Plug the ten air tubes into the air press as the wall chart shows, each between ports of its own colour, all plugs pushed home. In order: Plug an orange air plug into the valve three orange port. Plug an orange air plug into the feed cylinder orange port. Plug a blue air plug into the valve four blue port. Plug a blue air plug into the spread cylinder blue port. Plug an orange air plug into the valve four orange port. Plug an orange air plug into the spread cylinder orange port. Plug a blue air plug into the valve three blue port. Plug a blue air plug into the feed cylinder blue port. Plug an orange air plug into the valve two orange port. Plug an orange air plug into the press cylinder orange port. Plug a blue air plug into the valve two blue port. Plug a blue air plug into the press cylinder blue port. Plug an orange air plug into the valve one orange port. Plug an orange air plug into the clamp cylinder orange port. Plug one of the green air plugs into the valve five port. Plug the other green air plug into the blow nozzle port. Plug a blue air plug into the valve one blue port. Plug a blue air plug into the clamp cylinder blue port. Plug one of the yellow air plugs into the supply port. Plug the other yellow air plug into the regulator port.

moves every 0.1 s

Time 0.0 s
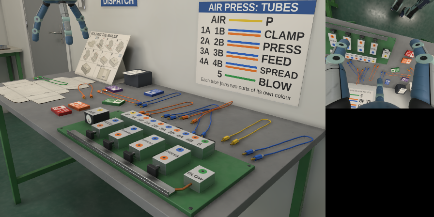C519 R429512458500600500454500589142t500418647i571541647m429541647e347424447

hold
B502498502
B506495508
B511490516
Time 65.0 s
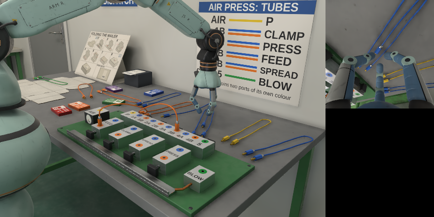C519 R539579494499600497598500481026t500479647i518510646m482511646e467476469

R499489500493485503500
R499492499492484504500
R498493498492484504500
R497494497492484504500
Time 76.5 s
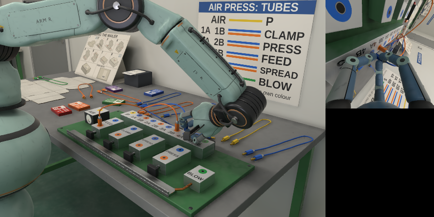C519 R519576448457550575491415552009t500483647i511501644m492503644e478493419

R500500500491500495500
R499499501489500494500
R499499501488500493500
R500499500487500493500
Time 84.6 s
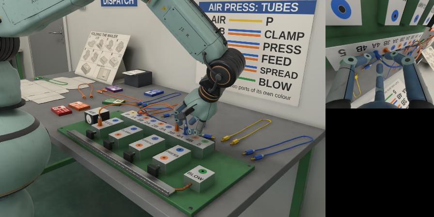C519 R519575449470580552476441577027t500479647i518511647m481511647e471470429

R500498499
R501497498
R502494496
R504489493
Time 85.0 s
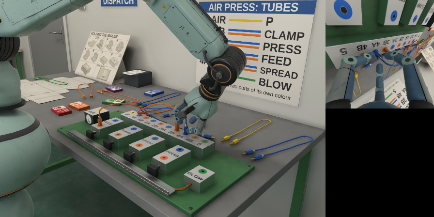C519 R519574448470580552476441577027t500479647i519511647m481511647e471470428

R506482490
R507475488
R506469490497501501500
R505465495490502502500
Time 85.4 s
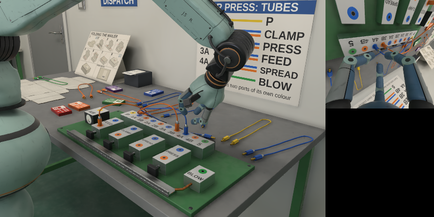C519 R522563443470581551477442578027t500479647i519511647m481511647e469466427

R505469505484503502500
R507477518482504502500
R510486525482505502500
R511492527482505502500
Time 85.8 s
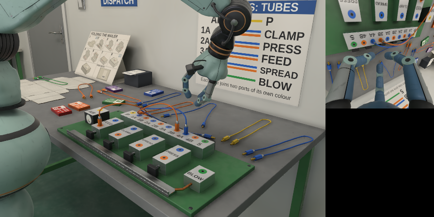C519 R525553449470591530484464592027t500479647i519511647m481511647e465459436

R510496527483505501500
R510498527483505500500
R510499526483505499500
R509501525482505499500
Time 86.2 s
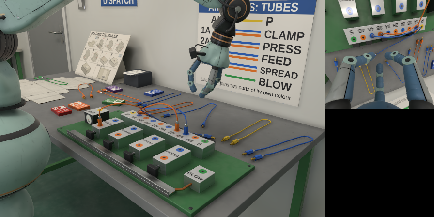C519 R529551460471595508492489599027t500479647i519511647m481511647e466462447

R507502520486504499500
hold
hold
R500500499500500500500
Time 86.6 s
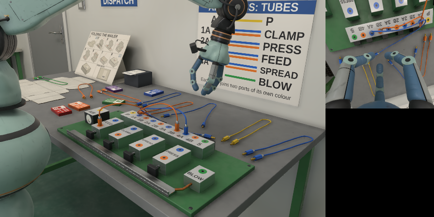C519 R531552465472596497495502600027t500479647i519511647m481511647e467465453

hold
hold
R499489501500496497500
R499477502499492494500
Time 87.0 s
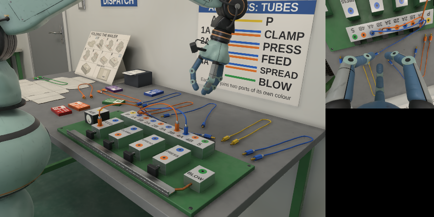C519 R531550465474596496493502600027t500479647i519511647m481511647e466464453

R498475507498490491500
R497483513497487489500
R497496515496486488500
R497509513496486489500
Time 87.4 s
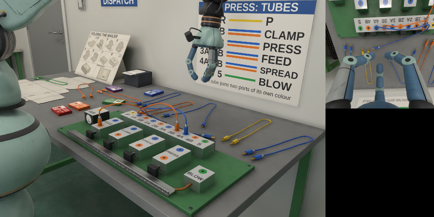C519 R531543469491599489476509597027t500479647i519511647m481511647e457453457

R498516509495486489500
R498518505495486489500
R498519504494485489500
R498519503493486489500
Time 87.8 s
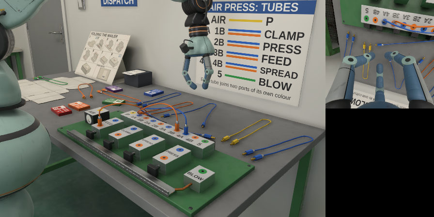C519 R530551472511598481458522588027t500479647i519511647m481511647e451449461

R498519502493487490500
R498519502493486490500
R498520501492486490500
R498520501491487490500
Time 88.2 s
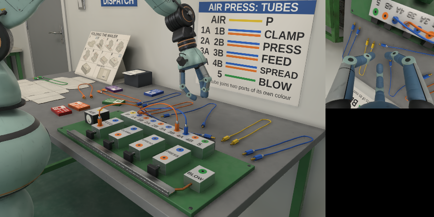C519 R530560472530592474445539574027t500479647i519511647m481511647e449448465

R499521501490487491500
R498522502490487491500
R498522501490488491500
R498523500489488491500
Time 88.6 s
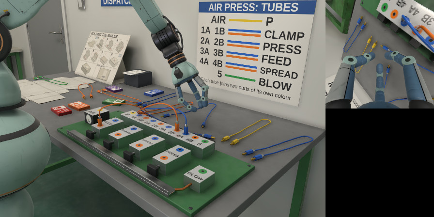C519 R530569472547582468439557556027t500479647i519511647m481511647e450451470

R499525500488488491500
R499527501488489492500
R500527501492493494500
R500525500497496496500
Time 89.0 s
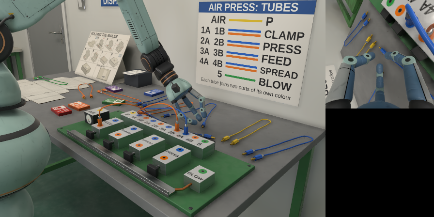C519 R530580473561571464439571536027t500479647i519511647m481511647e454461476

R500515500499498498500
hold
R500500500
hold
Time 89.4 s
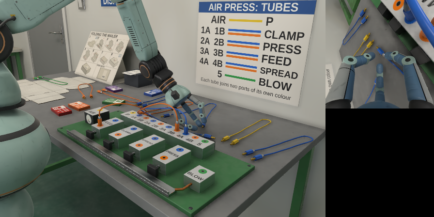C519 R530584473563569465440572535027t500479647i519511647m481511647e455464477

R501501499
R507504496499502500500
R514508493499503500500
R513512494500502499500
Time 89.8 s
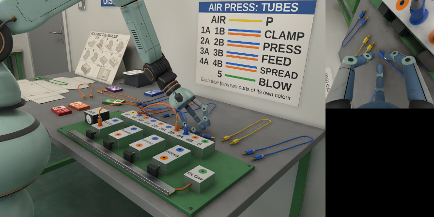C519 R534587471562569462441572536027t500479647i519511647m481511647e457466477

R509513496500502499500
R505512497
R503510498
R502508499
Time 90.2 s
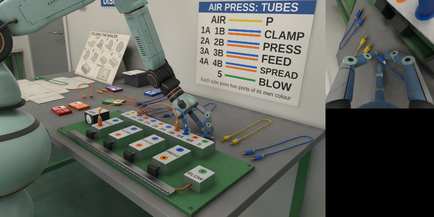C519 R536591469562568461442573536025t500479647i518509646m482509646e461472477

R501508499m500501500
hold
R502505499m499505502
Ri500506502
Rm499507503
Rt500504500i491499501m509499501
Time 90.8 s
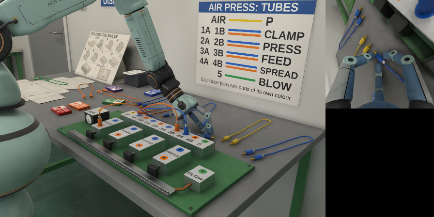C519 R536592470562568461442573537023t500479647i518507646m482507645e461472477

Ri485497495m515497495
hold
Ri492501497m508501497
Ri494504499m505504499
Ri495504499
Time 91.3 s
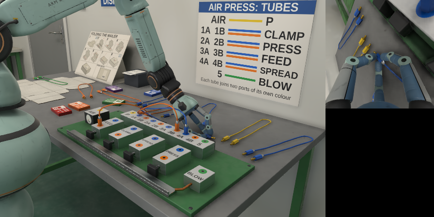C519 R537593469562568461442573536012t500483647i512504645m488504645e461473477

Rm504504499
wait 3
R500496500
R500489500
R500482500i493500498m507500498
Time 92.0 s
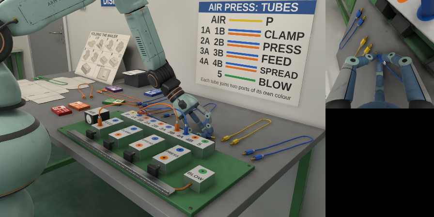C519 R537590469562569461442573536014t500483647i512507645m487507645e460471477

R500479500i491497496m509497496
R500486500i489497495m511497495
R500495500i488497495m512497495
Ri487497494m513497494
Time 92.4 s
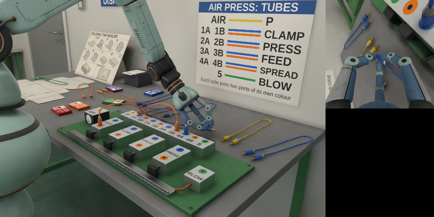C519 R537584469562569461442573536013t500483647i511506645m488506645e458466476

hold
Ri490494496m509495498
Ri486492491m515493491
Ri486493491
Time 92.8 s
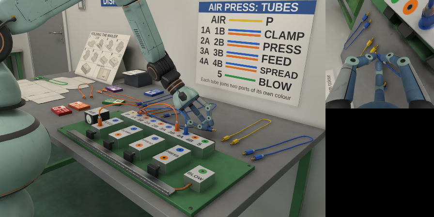C519 R537584469562569461442573536009t500483647i510503645m490503645e458466476

Ri487496492m513497492
Ri486499492m513500493
hold
hold
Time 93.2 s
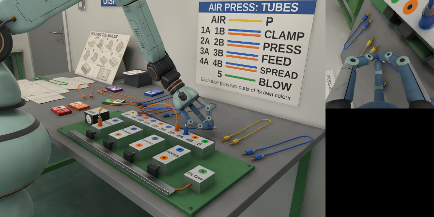C519 R537584469562569461442573536009t500483647i510500644m490501644e458467476

hold
hold
hold
R500488500503501499500
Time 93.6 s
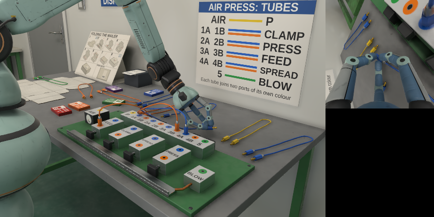C519 R537584469562569461442573536009t500483647i510500644m490502644e458467476

R500477500506501499500
R500472499511502499500
R500472499515504499500
R500473499517505500500
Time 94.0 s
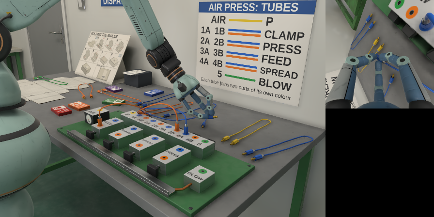C519 R537573469562573470445567550009t500483647i510500644m490502644e453455470

R500474499517504500500
R499475498517504500500
R497476497517504501500
R494478495518505502500
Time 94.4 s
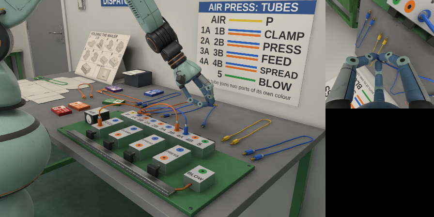C519 R536562469560578486449551569009t500483647i510500644m490502644e447445462

R490481492518505503500
R488484490517505503500
R486487489516506503500
R484491488516506504500
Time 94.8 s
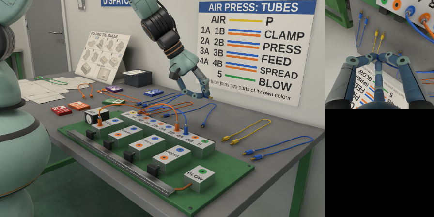C519 R531555466557582503454529584009t500483647i510500644m490502644e440437454

R482493488516506505500
R482495488516506505500
R483496487516507506500
R483498487515507506500
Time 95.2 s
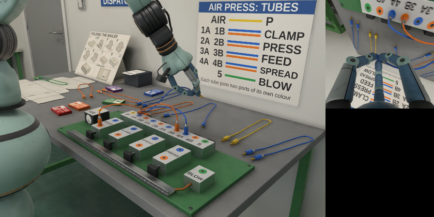C519 R523552460552584518461504592009t500483647i510500644m490502644e436433448

R483499488515507506500
R484499488515507506500
R484500488515507506500
R484500489515508506500
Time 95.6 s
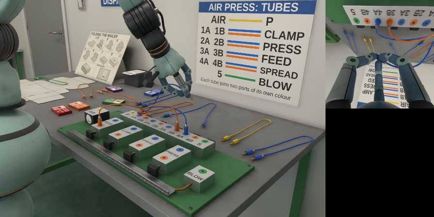C519 R516551455547582532472480594009t500483647i510500644m490502644e434431442

R485500489515508506500
R485501489515508506500
R485502489515508507500
R485503489514508507500
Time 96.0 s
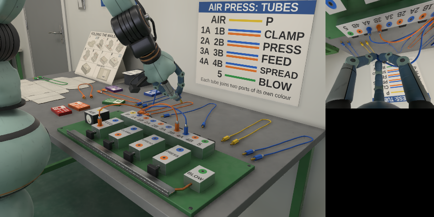C519 R509552451545578544487456589009t500483647i510500644m490502644e435431436

R485504489514508507500
R485504490514508507500
R486504490514508506500
R486506490514509507500
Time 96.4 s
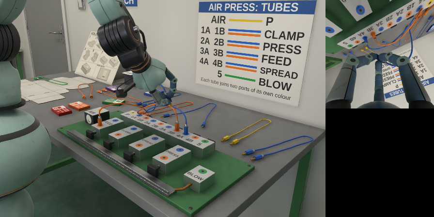C519 R502553447543571555503438578009t500483647i510500644m490502644e437432430

R486507490514509507500
R487509491514508507500
R488511492514508507500
R489513492514508507500
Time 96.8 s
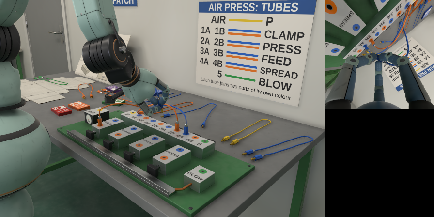C519 R496557443544563564520424562009t500483647i510500644m490502644e443437422

R491515493514507508500
R493519495513506508500
R495523496511505507500
R498524498507503505500
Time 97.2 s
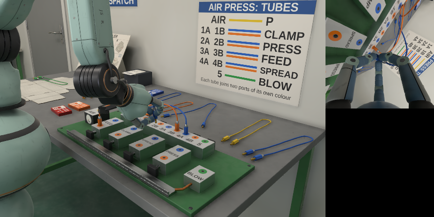C519 R493565440544555571535417543009t500483647i510500644m490502644e452447413

R499522500503501504500
R500513500
R500504500500500501500
hold
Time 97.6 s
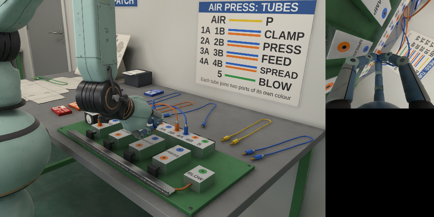C519 R493571440542555572538417540009t500483647i510500644m490502644e456452410

R500500500
R500501500
R500505498502500501500
R500509497504500502500
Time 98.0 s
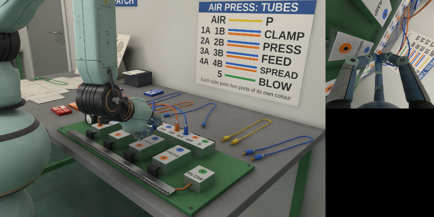C519 R493573440542554573539417539009t500483647i510500644m490502644e457453409

R500509498
R500507499501500500500
R500506500
R500505500
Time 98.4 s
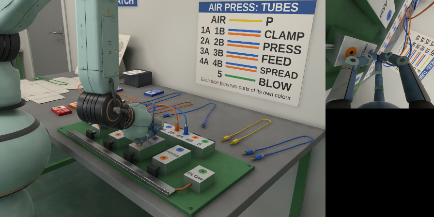C519 R493576440542552574539416537009t500483647i510500644m490502644e459458407

R500504500
R500504500499500501500
R500502500494500504500
R500500501487499507500
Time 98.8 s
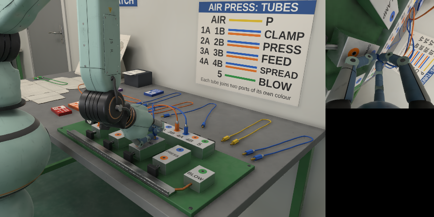C519 R493577439539559571543420543009t500483647i511501644m491504644e459457408

R500500502484499509500
R500501501485500508500
R500503499491500505500
R499506498496500502500
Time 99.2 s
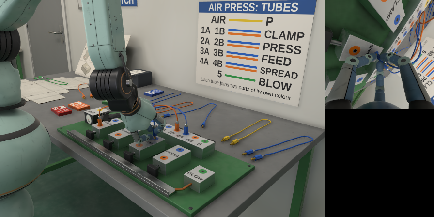C519 R492578439533573560549433555010t500483647i511503644m491506644e455449418

R500506499
R500503500
hold
hold
R500501500i492498496m506497497
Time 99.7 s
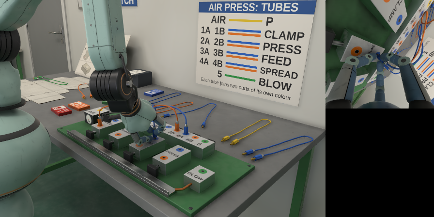C519 R492579439533574559549433556011t500483647i511504644m491507644e455449418

R500499500i499500500m500499500
Rt500498500i502501500m498501500
R500498500t500497500i503502500m497502500
R500496501498500501500m498502500
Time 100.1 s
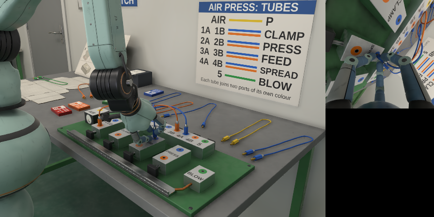C519 R492578439533574559550434556015t500481647i513504644m489507644e455448418

R501493502496500503500
R501492503495500503500i502503501m497502501
R502493503495500503500i502503501
R501496502496500502500i502503502m496501502
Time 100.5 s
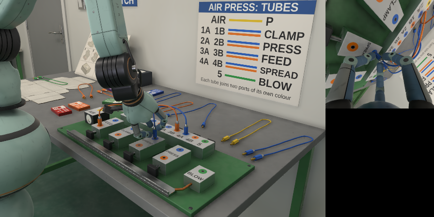C519 R493575440529580553552440561020t500480647i515507645m486509645e451444423

Ri502503501m497501501
hold
hold
Rt500505500i488493495m512493495
Ri485492492m514491492
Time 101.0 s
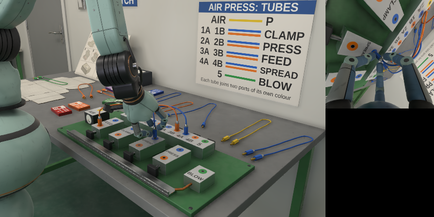C519 R493575440529580552553441561014t500482647i512507644m488507644e450443424

Rt500504500i486492492m514491492
Ri486492491m514492491
Ri485494490m515494490
Ri485496491
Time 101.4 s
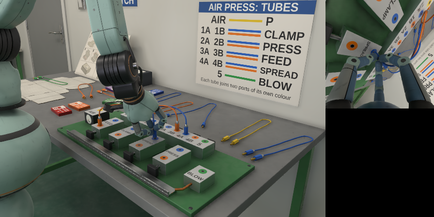C519 R493575440529580552552441561006t500485647i508502642m491502642e450443424

hold
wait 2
R500503502
R501505503
R501508502
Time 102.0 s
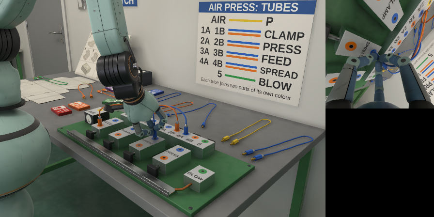C519 R493575441530580553552440561006t500485647i508502641m491503642e451443424

R500511500
R499512500
R500510500
R501510501
